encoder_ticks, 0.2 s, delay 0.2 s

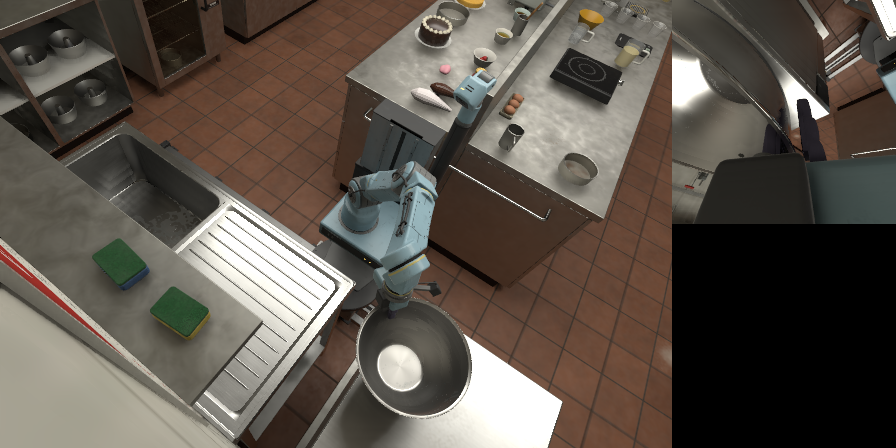R joints -56 31 -49 55 -7 114 16, 527 313 384, 12 17 -98, -56 -80 -21, 13. Torso joints 514. Base. Camera 940 307 1273, -50 -23 -83, -57 81 12
1409,2401,1489,2669,1973,3342,2225,13,514,0,0,2048

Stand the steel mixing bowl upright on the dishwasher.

1408,2395,1487,2677,1981,3331,2228,0,514,0,93,2047
